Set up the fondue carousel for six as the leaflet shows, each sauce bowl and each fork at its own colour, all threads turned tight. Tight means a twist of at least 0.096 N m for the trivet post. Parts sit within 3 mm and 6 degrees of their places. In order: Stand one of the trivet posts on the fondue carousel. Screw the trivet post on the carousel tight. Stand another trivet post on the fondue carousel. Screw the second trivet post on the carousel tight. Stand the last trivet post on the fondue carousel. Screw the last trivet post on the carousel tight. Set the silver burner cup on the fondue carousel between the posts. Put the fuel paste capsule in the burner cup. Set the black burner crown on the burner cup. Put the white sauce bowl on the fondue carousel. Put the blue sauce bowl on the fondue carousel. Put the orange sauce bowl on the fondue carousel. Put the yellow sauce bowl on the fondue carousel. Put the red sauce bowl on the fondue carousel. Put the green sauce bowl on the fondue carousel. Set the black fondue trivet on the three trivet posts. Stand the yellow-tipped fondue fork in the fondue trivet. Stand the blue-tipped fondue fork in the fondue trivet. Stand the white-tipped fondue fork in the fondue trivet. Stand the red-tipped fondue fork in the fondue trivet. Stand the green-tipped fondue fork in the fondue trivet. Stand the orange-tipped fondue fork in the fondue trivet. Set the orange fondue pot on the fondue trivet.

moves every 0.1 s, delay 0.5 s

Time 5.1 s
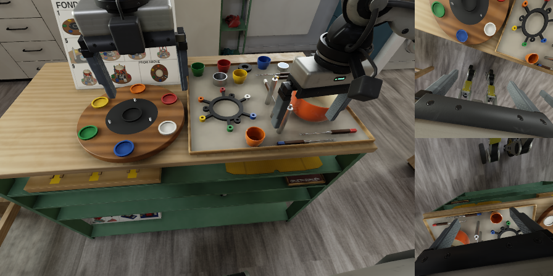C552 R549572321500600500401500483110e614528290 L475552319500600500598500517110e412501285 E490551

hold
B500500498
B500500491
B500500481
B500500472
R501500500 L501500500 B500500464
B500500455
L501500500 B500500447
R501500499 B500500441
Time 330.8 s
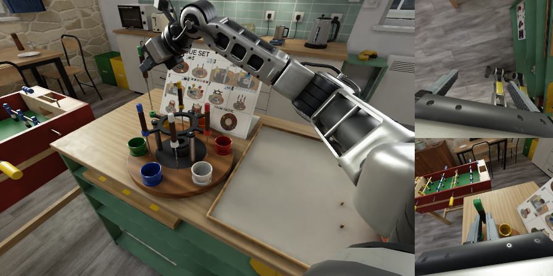C538 R456543387428557540549500587011e555541336 L391559243500600500582500557110e384525174 E466537

R500506500
R501506500
R501506500
R500505500
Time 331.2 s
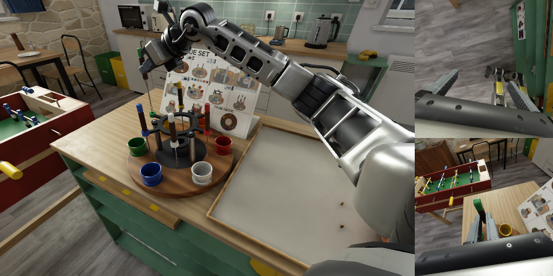C538 R456545387428557540549500587011e555542336 L391559243500600500582500557110e384525174 E466537

R500503500
hold
hold
hold
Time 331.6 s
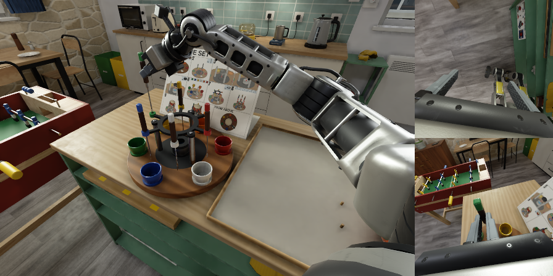C538 R456547387428557540549500587011e556543336 L391559243500600500582500557110e384525174 E466537

hold
R500509500
R500519500
R500529500
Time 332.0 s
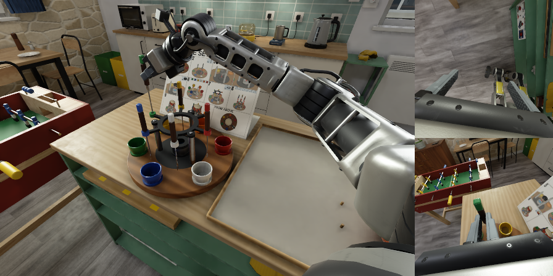C538 R456548387428557540549500587011e556543336 L391559243500600500582500557110e384525174 E466537

R500532500
R500532500
R499529500
R500522500
R500514500
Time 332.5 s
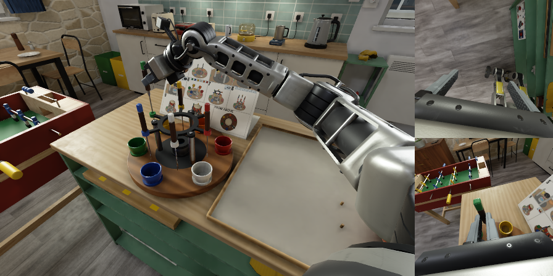C538 R456556387428557540549500587011e557547335 L391559243500600500583500557110e384525174 E466537

R500510500
R500509500
R500505500
hold
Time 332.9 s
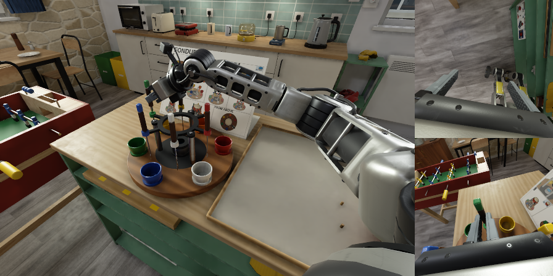C538 R456568387428557540548500587011e559552333 L391559243500600500583500557110e384525174 E466537

hold
hold
hold
R500500500499500500510
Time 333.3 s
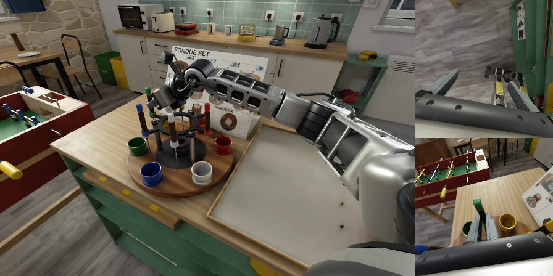C538 R456571387428557540548500587011e559553333 L391559243500600500582500557110e384525174 E466537

hold
R500500500500500500500
hold
R500500500
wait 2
R506495497
